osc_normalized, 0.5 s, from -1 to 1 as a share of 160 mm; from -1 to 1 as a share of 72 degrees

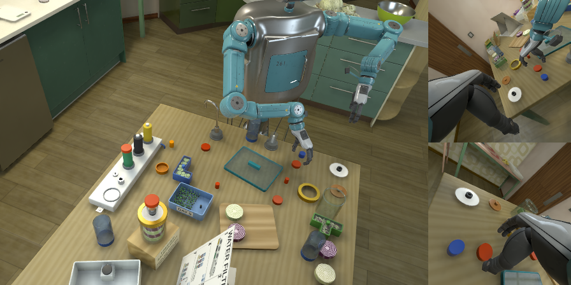R 419 -46 66, 0 0 -100, 100 10 0, 73, tips 15 3 125, 21 90 126, 4 90 126. L 396 199 234, 0 0 -100, -78 63 0, 88, tips 15 5 124, 21 -99 126, 4 -98 125. Base. Camera 1192 -944 1146, -63 36 -69, 42 90 9

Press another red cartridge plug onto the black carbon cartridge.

[-0.013, -0.007, -0.205, 0.000, 0.000, 0.000, -0.31, 0.001, 0.036, 0.000, -0.001, -0.009, 0.000, 0.000, -0.043, 0.000, 0.000, 0.000, 0.000, 0.000, 0.000, 0.000, -0.82, 0.000, 0.000, 0.000, 0.000, 0.000, 0.000, 0.000, 0.000, 0.000, 0.000, 0.000, 0.000]
